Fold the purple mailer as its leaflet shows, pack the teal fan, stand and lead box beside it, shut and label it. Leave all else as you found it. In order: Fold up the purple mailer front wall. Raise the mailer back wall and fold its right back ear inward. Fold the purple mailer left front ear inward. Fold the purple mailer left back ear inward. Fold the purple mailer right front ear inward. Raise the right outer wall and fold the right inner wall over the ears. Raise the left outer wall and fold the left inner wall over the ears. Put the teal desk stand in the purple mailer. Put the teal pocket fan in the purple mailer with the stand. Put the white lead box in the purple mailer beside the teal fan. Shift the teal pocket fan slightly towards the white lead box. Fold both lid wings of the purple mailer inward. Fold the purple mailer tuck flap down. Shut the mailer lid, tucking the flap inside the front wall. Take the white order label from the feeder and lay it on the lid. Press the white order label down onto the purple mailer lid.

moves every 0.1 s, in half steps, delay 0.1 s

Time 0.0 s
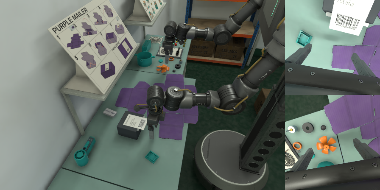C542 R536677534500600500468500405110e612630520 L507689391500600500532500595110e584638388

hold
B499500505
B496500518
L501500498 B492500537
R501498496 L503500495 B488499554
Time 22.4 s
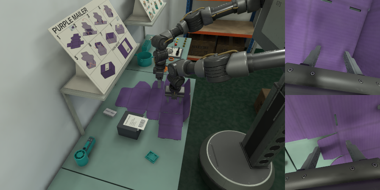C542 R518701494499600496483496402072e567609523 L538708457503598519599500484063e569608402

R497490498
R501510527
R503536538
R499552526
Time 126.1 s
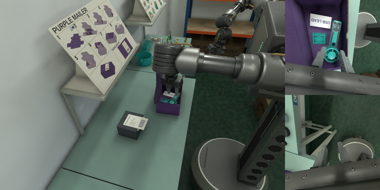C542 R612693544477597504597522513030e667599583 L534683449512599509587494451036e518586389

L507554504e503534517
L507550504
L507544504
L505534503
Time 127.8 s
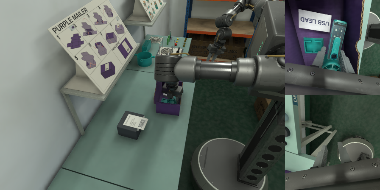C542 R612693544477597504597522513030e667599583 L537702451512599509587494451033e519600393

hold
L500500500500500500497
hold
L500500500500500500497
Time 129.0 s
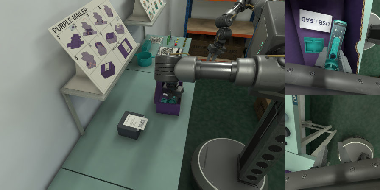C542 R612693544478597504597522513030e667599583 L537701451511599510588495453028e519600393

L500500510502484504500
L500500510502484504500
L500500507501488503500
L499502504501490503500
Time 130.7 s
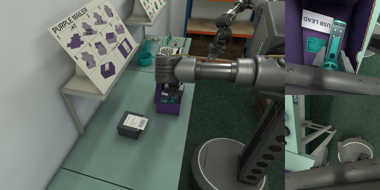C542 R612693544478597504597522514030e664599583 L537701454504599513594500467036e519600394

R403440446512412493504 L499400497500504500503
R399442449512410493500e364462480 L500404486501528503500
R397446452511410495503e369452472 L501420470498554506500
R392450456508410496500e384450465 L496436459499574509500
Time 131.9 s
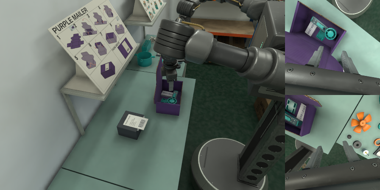C542 R548664517492599492459504591056e594576559 L528659438504600509508509401049e520561375

R403478446510412500500 L444456472500588507503
R436480430514412497500 L445464475499590509500e517460492
R466484421515418496500 L447470478499590509500e516464498
R489490442511446498500 L453482480497590508500e513474506
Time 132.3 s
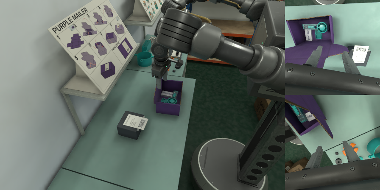C542 R527659507498600494414501551056e578570538 L517650432504600507449508414055e523553371

L460492485498590506500e501496503
L469510489497590505500e495510504
L483524493497588505500e489524502
L500548493497590505500e488532511
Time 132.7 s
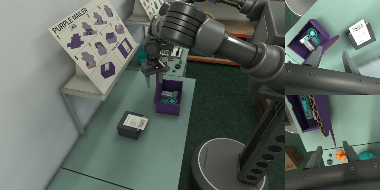C542 R524657498500600501402500522056e573568529 L508647428502600504408504460055e524551372

L513560495497584505500e486536510
L515546496498554503500e489528509
L508518498499522502500
hold
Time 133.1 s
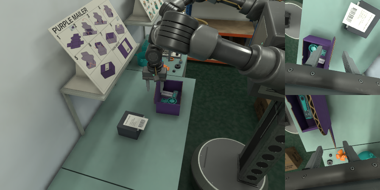C542 R524657498500600500402500522056e574568529 L508657426500600500402500520055e521557373

hold
hold
hold
hold
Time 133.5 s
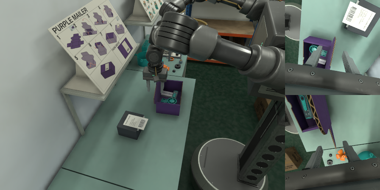C542 R524657498500600500402500522056e573568529 L508657426500600500402500522055e521557373

R501498498
hold
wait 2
R498512499500498500500 L500512500
R496526499 L498526499
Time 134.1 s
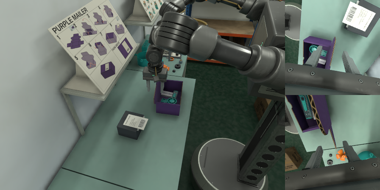C542 R524657498500600500402500522056e574568529 L508657426500600500402500521055e521557373

R494536501 L498536499500498500500
R493532503500498500460 L497534501500498500460
R497524501500498500460 L500524500500498500460
R500512500500498500460 L503512499500500500460
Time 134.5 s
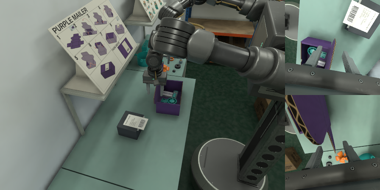C542 R523663498500600500402500521056e572572528 L508663426500600500402500520054e520561374

R503504499500500500460 L503502499500500500460
R503500499500500500470
L500500500
hold
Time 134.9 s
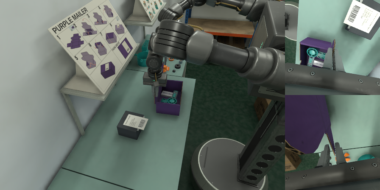C542 R523665498500600500402500520016e572573528 L508664426500600500402500520002e520563375

hold
hold
hold
R511500498500528500500 L513500499500474500500
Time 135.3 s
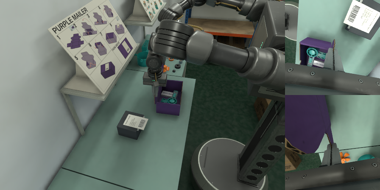C542 R523665498500600500402500520002e572573528 L508664426500600500402500520001e520563375

R522500493500554500500 L524500500500446500500
R528500487500568500500 L532500500500432500500
R528500483500568500500e506494509 L531500504500432500500
R525500481500568500500e503490502 L530500509500432500500
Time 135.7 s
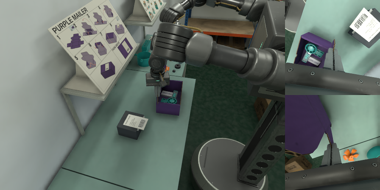C542 R526665497500600500412500547002e573574531 L512664426500600500400500491001e519564373

R522500479500570500500e499496497 L528500512500430500500
R519500476498570499500e497496493 L527500514500430500500
R518500474498570499500e497494491 L525500517501432498500
R515500471500568500500 L524500521501432498500
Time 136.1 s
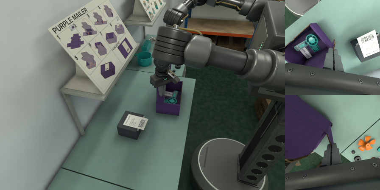C542 R531665493500600500444500583002e573573531 L517665428499600500415500447001e519566374

R510500471500568500500e493502486 L521500522500430500500
R506500470500568500500e492494480 L519500525500432500500
R503500471500568500500 L515500527500434500500
R505502472499560504500 L515502525502440504500
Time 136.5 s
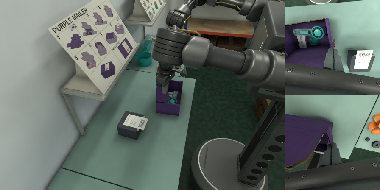C542 R533665487500600500488500599002e572572528 L521665432499600500449500414001e518568377

R509506477499550512500 L515506520505450511500e503502524
R516512480501536523500 L523512513507464522500e503500524
R525518485505524532500 L528518505509476533500
R528524490506512541500 L532524500509488540500
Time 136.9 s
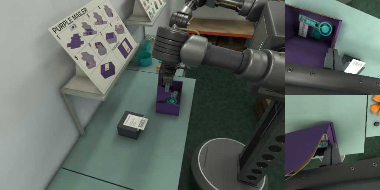C542 R535666483491600502524500597002e572574528 L525666436491600502483501401001e519569382

R529528493508504542500 L529528496508496542500
R526532494510500543500e487514477 L528532495507500543500e533502615
R525534495510500543500e475506447 L525534495508500544500e558492650
R524536497511496541500e470514424 L522536493507502543500e583508677
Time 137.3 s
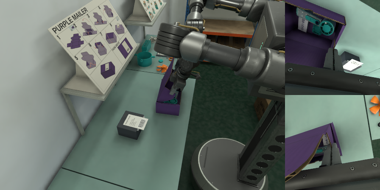C542 R540671481463593508528503596002e571578528 L530671435463592508488504401001e522571396

R521534497512494539500e466520404 L520532492502506540500e597536674
R513522499508494524500e477516427 L512522493499504526500e569540615
L504510498
hold
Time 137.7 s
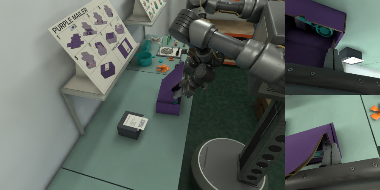C542 R544677480441580512525503597002e565580512 L534677434441580513484504401001e538576428

L497500501500500500500
hold
L500500500
hold
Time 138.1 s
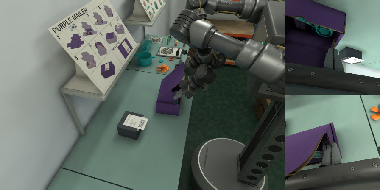C542 R544677480440579513524503597002e565580511 L534677434440579513484504401001e539576428

L500500500500502500514
L500500500497502501500
L501500498497504501500
L501498498497504501500
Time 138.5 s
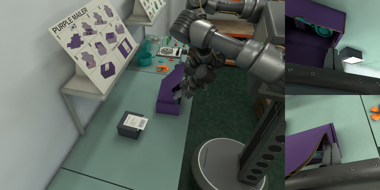C542 R544677480440579513524503597002e565580511 L534677434440579513483503402004e538576428

L506488495498504499500e513480509
L521468490
L524462482506502492500
L513472477515502478500
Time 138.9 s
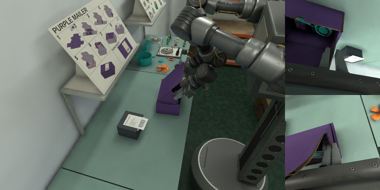C542 R544677480440579513524503597002e565580511 L536674433440579513481502402015e541572430

L496484471524500468500
L488488468528498466500
L491490467531498465500e404516246
L495488475531498465500e434540230
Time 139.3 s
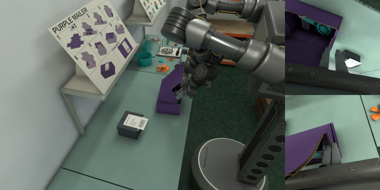C542 R544677481440579512524503597002e565580511 L537670428455586524482518403015e525567403

L498486482531500465500e467560224
L497484483531500465506
L500484490539498457500
L503482502551498443508
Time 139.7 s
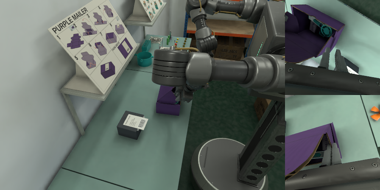C542 R544677480440579513524503597002e565580511 L536667424475587542490540409018e517576353

L507478512558498436500
L504472515562498433504e570576369
L504470515562498433500e557564413
L501470513561498435505e543560444
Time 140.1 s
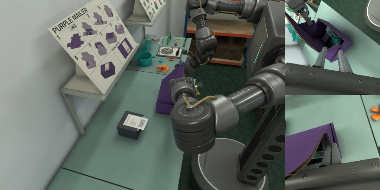C542 R544677480440579513524503597002e565580511 L538663425507571571515569429030e529593317

L500470510559498434500
L499468509560498432504
L497468508560498432500
L497470505558498436496
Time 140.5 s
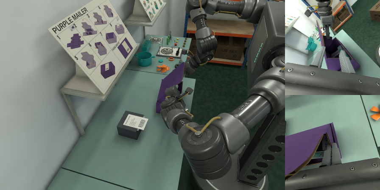C542 R544677480440579513524503597002e565580511 L538657428529528591551577460039e536606310

L502478518545498448500
L507488539527498467491
L511494558512498486500
L513498567505500496470e478526550
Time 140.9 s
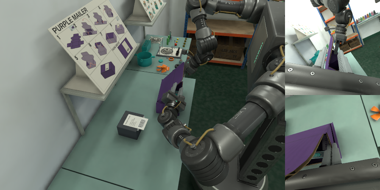C542 R544677480440579513524503597002e565580511 L538652431531489594576563483030e538622314

L510500550501500498500
L503500524
hold
hold
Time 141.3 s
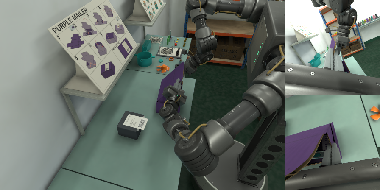C542 R544677481440579512524503597002e565580512 L540652441531486594577562484002e535625321

hold
hold
R501500498501498498514e498496492
R501500498503496499500e499486487
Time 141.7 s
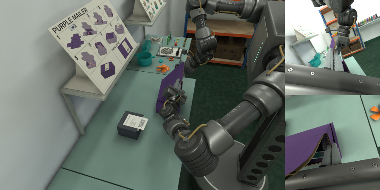C542 R544677481440579513525503597002e565580511 L540652441531486594577562484002e535625321

R503500499503496499500e498484484
R504496501503496499500e500478483
R518478502503496499500
R531464511503496499500
